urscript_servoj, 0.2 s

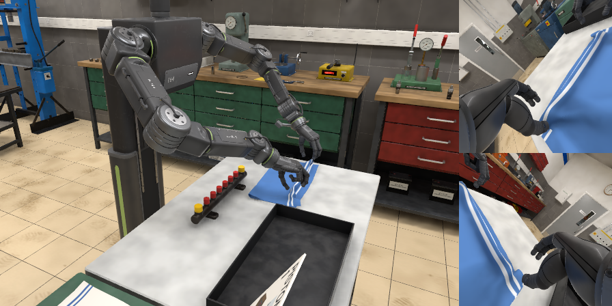R joints 55 29 -93 91 2 -40 75, 549 -13 68, 26 13 -96, 85 44 29, 37, tips 13 15 104, 20 64 105, 5 64 105, -8 34 55, -18 33 50. L joints 55 62 -94 97 17 -22 64, 521 270 55, 15 -5 -99, -93 33 -16, 37, tips 13 -15 105, 20 -64 106, 5 -64 105, -8 -34 55, -18 -33 50. Torso joints 817. Base. Camera 805 -994 603, -41 82 -40, 89 45 1
servoj([0.9671, 0.5083, -1.6316, 1.5949, 0.0409, -0.7061, 1.3090]) # right
rq_move(139) # right
set_thumb([0.013, 0.015, 0.104]) # right
set_index([0.020, 0.064, 0.105]) # right
set_middle([0.005, 0.064, 0.105]) # right
set_ring([-0.008, 0.034, 0.055]) # right
set_little([-0.018, 0.033, 0.050]) # right
servoj([0.9545, 1.0748, -1.6328, 1.6910, 0.2962, -0.3830, 1.1147]) # left
rq_move(138) # left
set_thumb([0.013, -0.015, 0.105]) # left
set_index([0.020, -0.064, 0.106]) # left
set_middle([0.005, -0.064, 0.105]) # left
set_ring([-0.008, -0.034, 0.055]) # left
set_little([-0.018, -0.033, 0.050]) # left
set_torso([0.817])
set_base([0.000, 0.000, 0.0000])

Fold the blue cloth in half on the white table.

servoj([0.9671, 0.5086, -1.6316, 1.5960, 0.0407, -0.7067, 1.3091]) # right
rq_move(138) # right
set_middle([0.006, 0.064, 0.105]) # right
set_ring([-0.008, 0.033, 0.055]) # right
servoj([1.0100, 1.0324, -1.7127, 1.6523, 0.4233, -0.4271, 1.0569]) # left
set_thumb([0.013, -0.014, 0.105]) # left
set_index([0.019, -0.065, 0.105]) # left
set_little([-0.017, -0.033, 0.050]) # left
set_base([0.000, 0.000, -0.0002])
